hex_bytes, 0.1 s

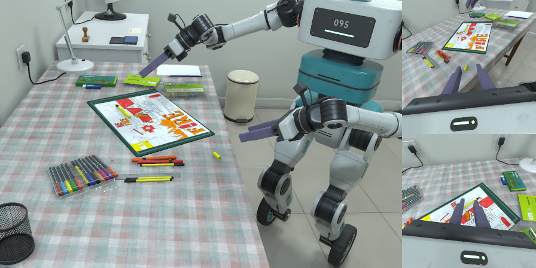R -169 462 1228, -75 66 -4, 8 15 98, 28. L 172 522 935, -69 54 47, 56 0 83, 46. Camera 1379, 3 49 87, 100 -6 0

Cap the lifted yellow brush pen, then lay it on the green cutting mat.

7DE7F488A76D7C78B3C827C67CD87C800800800A37
